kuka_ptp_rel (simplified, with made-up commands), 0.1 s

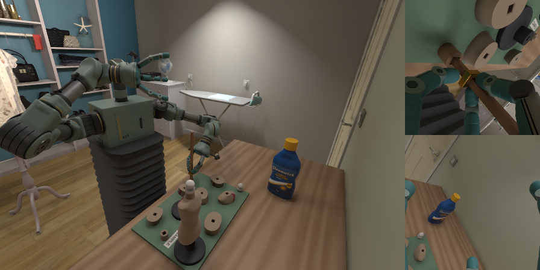R joints 106 38 -46 129 -132 76 -67, 413 -11 554, 61 79 -7, 78 -59 20, 142, tips 0 -82 147, 71 41 147, -71 41 147. L joints 53 56 -53 122 -105 75 10, 422 127 93, 7 -71 -70, 90 -26 35, 19, tips 0 14 147, 23 -13 147, -10 -7 147. Torso joints 452. Base. Camera 990 -461 647, -60 69 -40, 75 66 3

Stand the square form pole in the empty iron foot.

L: PTP_REL {A1 1.08, A2 0.02, A3 0.39, A4 0.27, A5 0.44, A6 0.91, A7 0.47}
L: GRIP(3.8)
